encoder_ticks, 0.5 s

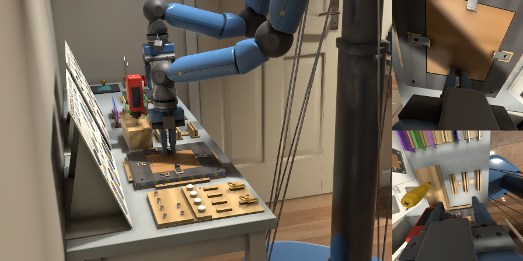R joints -11 8 100 0 -108 92, 474 -138 186, -1 0 -100, -99 -16 1, 64. L joints -22 13 66 0 -78 119, 471 59 32, 0 0 -100, 99 12 0, 13. Torso joints 816. Base. Camera 526 1508 585, -9 -94 -33, -99 11 -5
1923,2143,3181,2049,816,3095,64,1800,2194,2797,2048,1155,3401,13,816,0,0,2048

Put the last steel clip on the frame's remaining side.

1923,2144,3181,2049,816,3095,64,1800,2195,2796,2049,1156,3401,28,815,0,0,2048
